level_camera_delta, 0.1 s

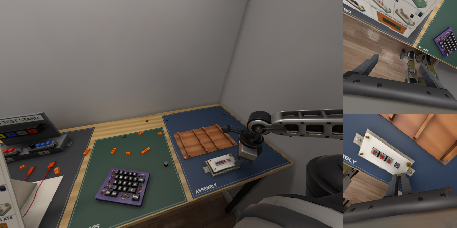R 279 441 277, 0 100 0, 46 0 89, 11. L -398 219 -13, 0 100 0, 88 0 48, 110. Base. Head -29 36. Camera 1300, 0 58 81, 100 0 0

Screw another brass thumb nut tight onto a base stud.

R500500500500559500495 L500500500 E500500
